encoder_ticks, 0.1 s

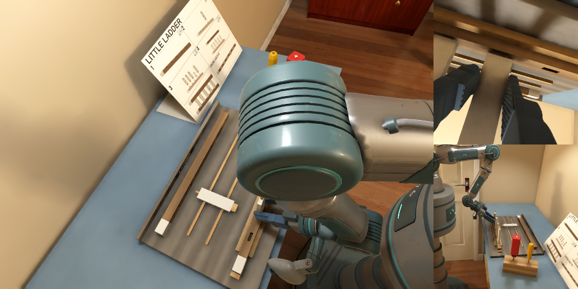R joints -37 76 136 16 -83 11, 411 198 89, 76 22 -61, -28 96 0, 33. Torso joints 415. Base. Camera 301 381 800, 41 -32 -85, -75 -66 -11
1629,2915,3595,2234,1102,2174,33,415,0,0,2048

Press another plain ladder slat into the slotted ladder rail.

1631,2922,3590,2232,1102,2174,20,415,0,0,2048
